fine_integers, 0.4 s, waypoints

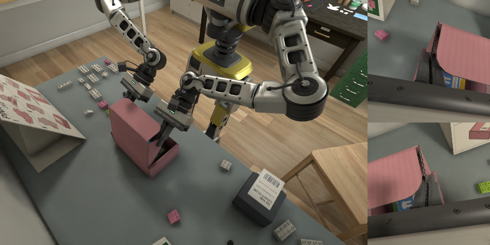R 505 -4 161, 75 -1 -67, -3 -100 -1, 2. L 492 182 161, 74 10 -66, 14 -99 1, 2. Base. Camera 687 468 699, -45 -42 -79, -73 68 5
50482,-358,16126,28669,-462,12834,224,49209,18228,16087,-28163,-2107,-12671,218,0,0,0

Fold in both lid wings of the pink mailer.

48280,-411,13945,26644,-857,16881,0,47065,18048,13904,-26008,-2328,-16544,0,-1,5,-2
